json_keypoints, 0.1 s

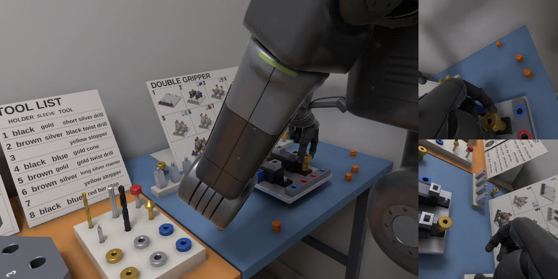R 535 -137 152, 0 0 -100, 25 97 0, 21, tips 15 22 124, 15 73 125, 6 44 74, -10 40 66, -22 39 60. L 342 -89 94, 1 0 -100, -53 85 -1, 7, tips 6 -32 124, 24 -64 126, 7 -44 70, -10 -42 62, -22 -41 56. Base. Camera -187 456 425, 84 -42 -36, -46 -88 -4
{"right": {"points": [535.5, -136.6, 271.8, 530.1, -157.0, 151.9, 540.5, -117.0, 151.8], "thumb": [14.9, 21.7, 123.7], "index": [15.4, 72.6, 125.1], "middle": [6.0, 43.6, 73.9], "ring": [-10.3, 40.1, 65.7], "little": [-21.7, 39.4, 59.8]}, "left": {"points": [340.4, -88.5, 214.3, 334.8, -76.9, 94.2, 349.3, -100.2, 94.5], "thumb": [6.4, -31.8, 124.5], "index": [24.1, -64.0, 125.7], "middle": [6.6, -44.5, 69.5], "ring": [-9.7, -41.8, 62.5], "little": [-21.5, -40.5, 55.8]}, "base": [0.0, 0.0, 0.000]}

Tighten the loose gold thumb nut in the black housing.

{"right": {"points": [535.9, -136.6, 271.7, 530.5, -156.9, 151.7, 540.9, -117.1, 151.6], "thumb": [15.0, 21.8, 123.8], "index": [15.3, 72.1, 125.0], "middle": [5.9, 43.8, 73.8], "ring": [-10.4, 40.0, 65.6], "little": [-21.5, 39.5, 59.9]}, "left": {"points": [341.2, -88.6, 214.0, 337.7, -80.0, 94.0, 348.2, -97.0, 94.1], "thumb": [7.0, -44.8, 121.9], "index": [25.7, -51.9, 122.2], "middle": [6.6, -44.5, 69.7], "ring": [-9.8, -41.8, 62.6], "little": [-21.2, -40.5, 55.8]}, "base": [0.0, 0.1, 0.000]}
